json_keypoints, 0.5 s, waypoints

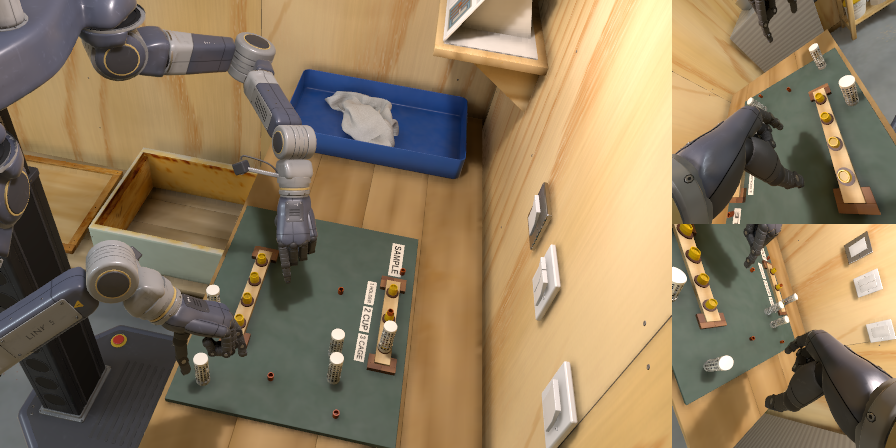R 418 -249 165, 18 -27 -94, 83 55 0, 52, tips 15 3 125, 15 95 126, 6 44 75, -10 40 66, -21 39 59. L 471 37 106, 2 0 -100, -28 96 0, 56, tips 15 2 125, 15 -95 126, 6 -43 74, -10 -40 66, -21 -39 60. Base. Camera 624 -722 996, -6 70 -71, 98 18 10
{"right": {"points": [395.7, -216.2, 278.6, 387.9, -268.7, 165.1, 447.6, -229.1, 165.3], "thumb": [14.9, 2.5, 124.7], "index": [14.9, 94.7, 125.6], "middle": [6.0, 43.5, 74.6], "ring": [-10.1, 40.0, 65.5], "little": [-21.4, 39.4, 59.3]}, "left": {"points": [468.7, 36.8, 226.3, 459.9, 73.2, 106.2, 481.3, 0.6, 106.5], "thumb": [14.9, 1.8, 125.0], "index": [14.6, -94.6, 125.8], "middle": [5.8, -43.2, 74.0], "ring": [-9.6, -40.0, 66.2], "little": [-21.4, -39.0, 59.7]}, "base": [0.0, 0.0, 0.000]}

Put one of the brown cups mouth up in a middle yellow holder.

{"right": {"points": [396.1, -216.4, 278.3, 400.6, -260.6, 164.9, 435.6, -237.4, 165.0], "thumb": [14.9, 22.6, 124.7], "index": [14.9, 73.0, 125.6], "middle": [6.0, 43.5, 74.4], "ring": [-10.2, 39.8, 65.1], "little": [-21.6, 39.4, 59.1]}, "left": {"points": [510.4, 37.4, 222.8, 521.2, 65.9, 104.5, 536.5, 23.1, 104.3], "thumb": [14.9, -19.0, 124.4], "index": [14.7, -71.6, 125.1], "middle": [5.8, -43.2, 73.9], "ring": [-9.6, -39.9, 66.3], "little": [-21.0, -39.1, 59.1]}, "base": [-0.2, 0.2, 0.001]}
